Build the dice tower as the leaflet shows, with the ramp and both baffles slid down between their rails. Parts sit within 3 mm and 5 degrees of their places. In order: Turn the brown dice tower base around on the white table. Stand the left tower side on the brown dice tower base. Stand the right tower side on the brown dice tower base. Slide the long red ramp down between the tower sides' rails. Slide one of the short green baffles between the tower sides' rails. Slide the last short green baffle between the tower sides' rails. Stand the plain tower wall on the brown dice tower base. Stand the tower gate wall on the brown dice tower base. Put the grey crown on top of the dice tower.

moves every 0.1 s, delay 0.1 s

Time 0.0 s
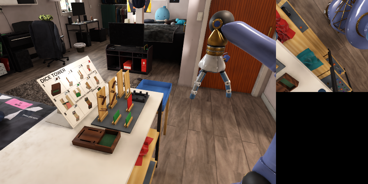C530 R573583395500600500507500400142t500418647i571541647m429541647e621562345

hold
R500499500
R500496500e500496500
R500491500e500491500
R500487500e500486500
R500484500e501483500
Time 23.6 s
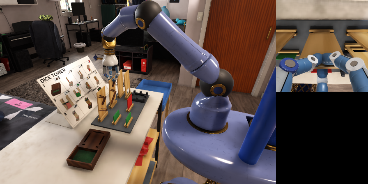C530 R464601468496600502574502567001t500494646i506503644m489507646e512516404

R492483495
R485485490m523485484
R476487482
R468486474
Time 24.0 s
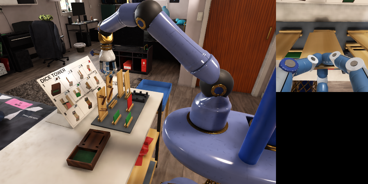C530 R458595464496600502574502567001t500494646i506503644m489507646e512516401

R465486466500499499500
R466488460
R472492454499499499500
R479495449499498499500
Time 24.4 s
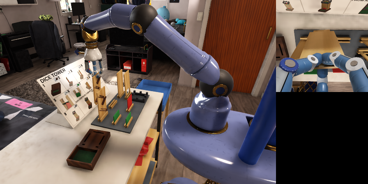C530 R444590447498600502573501568001t500494646i506503644m489507646e508519395

R487499446499498499500
R493503444499498498500
R498505445499498498500
R500508445499498498500
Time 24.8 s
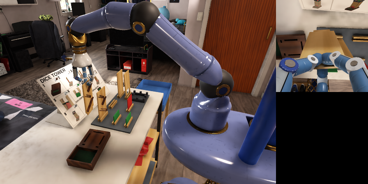C530 R440591423500600501571499570001t500494646i506503644m489507646e509516382

R502509445499498498500
R503510448499498498500
R503510456
R503509465
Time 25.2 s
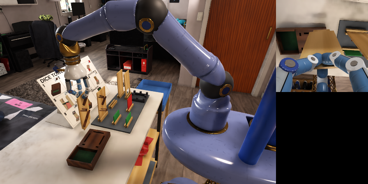C530 R440595401502600500569499572001t500494646i506503644m489507646e512513371

R502508478
R501506488
R501504495
hold
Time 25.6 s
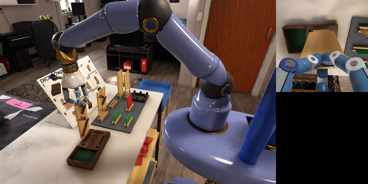C530 R441598394502600500569499572001t500494646i506503644m489507646e513513368

hold
hold
hold
R502500500500502500500
R503501501500503500500
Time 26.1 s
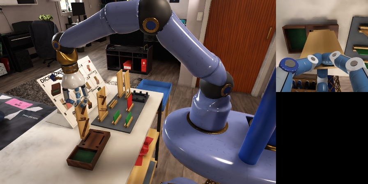C530 R441598394502600500570499572001t500494646i506503644m489507646e514513368

R503502501500503500500
R502503501e499502495
R501504500500501500500e498503495
R500505499e498502498
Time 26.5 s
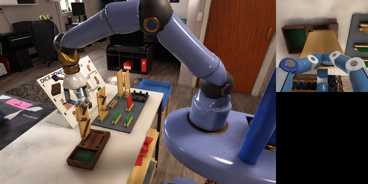C530 R442599394502600499572499569001t500494646i506503644m489507646e513513366

R500505500e498501500
R501504501e499501500
R500504500e499502500
R499504500500500499500
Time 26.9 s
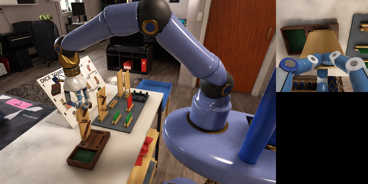C530 R442602394502600499572499569001t500494646i506503644m489507646e513514366

R498504500500500498500
R498505500
R498505500500500499500
R499504500500500499500
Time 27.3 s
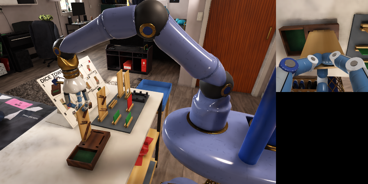C530 R441604394504600499572497569001t500494646i506503644m489507646e511516367

R499504500
R500504500
R500504500
hold
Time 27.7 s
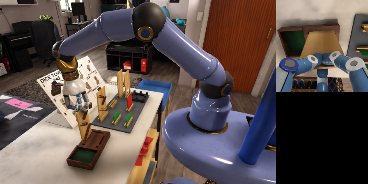C530 R441606394505600499572497569001t500494646i506503644m489507646e510517367

hold
Rt500512493i486493491m518488489
Rt500504498i495497497m506496497
Rt500499500i501500500m499500500
R500501500t500499500i501501500m499501500
Rt500498500i501501500m499501500
Rt500498499i502501499m499501499
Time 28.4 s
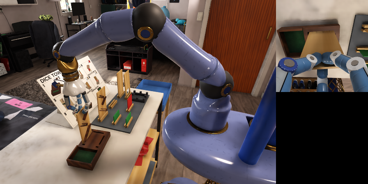C530 R441606394505600499572497569006t500492646i508504645m487508647e510517367

Rt500493500i505503500m496502499
Rt500491500i508505501m494503499
Rm496502500
Ri504503502m499500501
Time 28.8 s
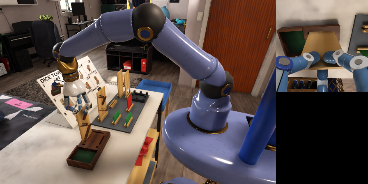C530 R441606394505600499572497569018t500484646i513507645m483511646e510517367

Ri502502501m501499500
Rt500499501
Rm501499500
hold
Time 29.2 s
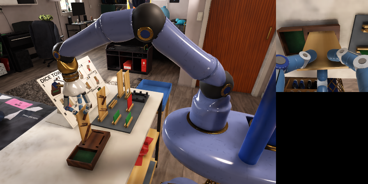C530 R441606394505600499572497569022t500481646i516509646m483510646e510517367

hold
hold
R500495500
R500489500t500497500i502501501m498501500
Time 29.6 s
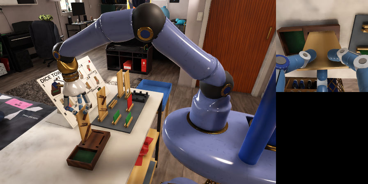C530 R441606394505600499572497569022t500481647i517509646m483510647e510517367

R500485501t500492500i506504501m494503500
R500483504i506504500
R503483512
R506482521
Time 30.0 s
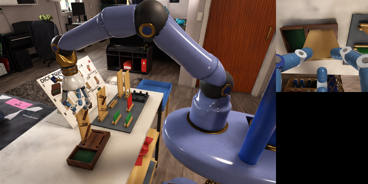C530 R442599396505600499572497569035t500474647i522513647m478513647e512515368

R509479531
R512476540501501501500
R515476546501501503500
R516477549501501504500
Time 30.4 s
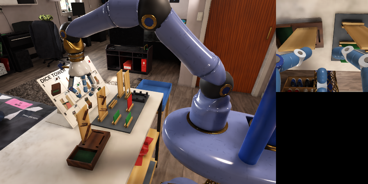C530 R447589412503600500573498568037t500473647i523513646m478513647e515510375

R517483549501501504500
R516491545501501503500
R514503537501501502500
R510511529501500502500
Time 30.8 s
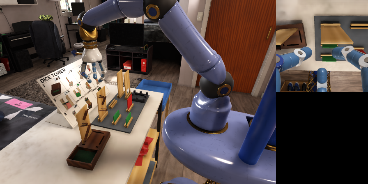C530 R453585432498600501574501567037t500473647i523513646m478513647e518506383

R506513517
R503511507501500501500
R501506502
R500502501
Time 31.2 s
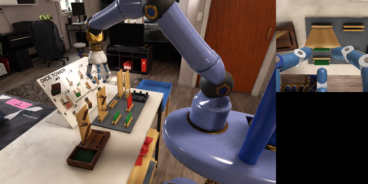C530 R455590437496600502574502567037t500473647i523513646m478513647e518507385

hold
hold
R500504500
R500509500
R499517500
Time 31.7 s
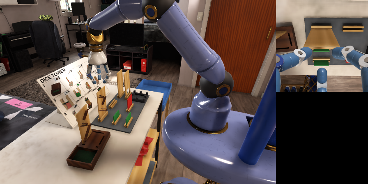C530 R455591437496600502574502567037t500473647i523513646m478513647e517507385

R499523501
R499524501
R499523501t500504500i498499500m503498500
R500518500t500506500i496498500m504498500
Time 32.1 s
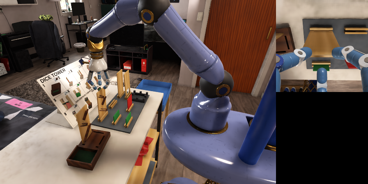C530 R454601437496600502574501567037t500473647i523513646m478513647e514511386

R500511500t500505500
R500505500t500505498i494496498m507496497
Rt500501500i499499500m501499500
hold
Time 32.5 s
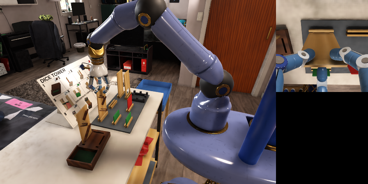C530 R454605437496600502574501567024t500480646i518510646m483510646e513512386

Rt500501501i500500501m500500501
Rt500505500i497498500m504498500
Rt500506500i496498500
Rt500506500i496498500m504498500
Rt500505500i496498500m504498500
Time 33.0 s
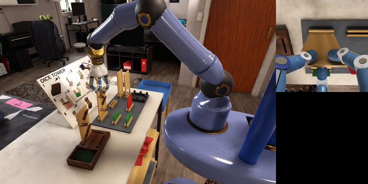C530 R454605437496600502574501567017t500484647i515509646m486508646e513512386

Rt500505500i496498500m504498500
Rt500506500i496497500m504497500
Rt500506500i496497500m500499500
Rt500507499i496497500m500500499
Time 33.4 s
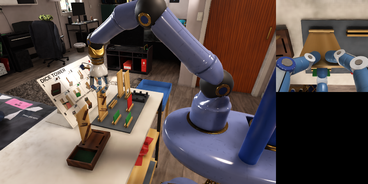C530 R454605437496600502574502567009t500490648i511506647m488507648e513512386

Ri496498500
Ri495498500
Ri495497500
Rt500505497i495497497m506496497
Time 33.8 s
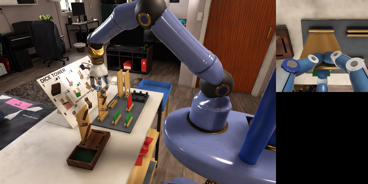C530 R454605437496600502574502567005t500494647i508505647m486509647e513512386

R500499500t500512493i487492490m515491491
R500495500t500518488i480488483m522486485
R500489500t500519488i479487483m523486484
R500484500
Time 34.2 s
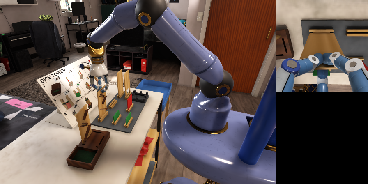C530 R454603437496600502574502567001t500495646i506504646m488508646e514511386

R500482500500498500500m522486485
R501484499500494500500
R502486498500490500500
R503486495500485499500
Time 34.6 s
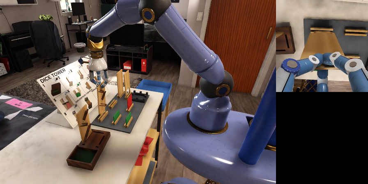C530 R455596436496600502568502573001t500495646i506504646m489508646e517508386

R504484492501480499500
R505483489501476499500
R506483488501473499500
R506485488500472499500
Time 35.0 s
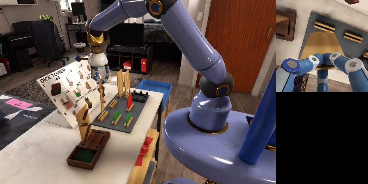C530 R457589432496600502538499592001t500495646i506504646m489508646e522503385

R506486487500472499500e513490496
R507488486501472499500
R507490486501472499500
R506492486501472500500
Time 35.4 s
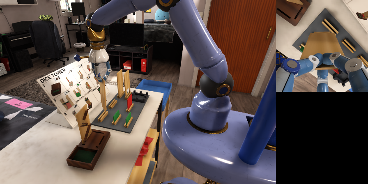C530 R459584426496600502497498600001t500495646i506504646m489508646e528499384

R506493485500472500500
R505495484500472499500
R505496484501472499500
R505498485501472499500
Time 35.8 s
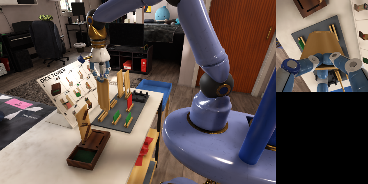C530 R462582419496600502455496589001t500495646i506504646m489508646e534496384

R505499485501472499500
R504500484501472499500
R504501484501472499500
R503502484500472499500
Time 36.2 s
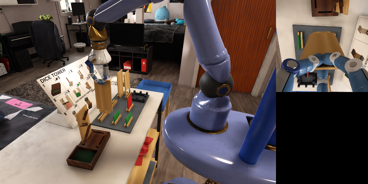C530 R464582413496600502422495562001t500495646i506504646m489508646e538494383

R503504484500472499500
R502505484501472500500
R501506484501473500500
R501507484501472499500
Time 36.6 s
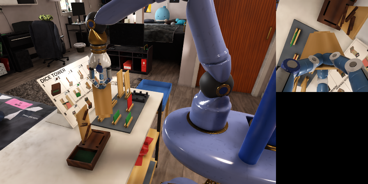C530 R464584406496600502403495524001t500495646i506504646m489508646e540493383

R500508485500472499500
R499509485500472500500
R499510484501472500500
R498511484501472500500
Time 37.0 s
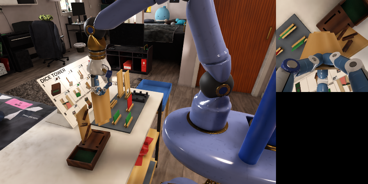C530 R464588399496600502402496481001t500495646i506504646m489508646e539493383

R498512484501472500500
R497513486501474500500
R498513486501477500500
R498512488500481500500
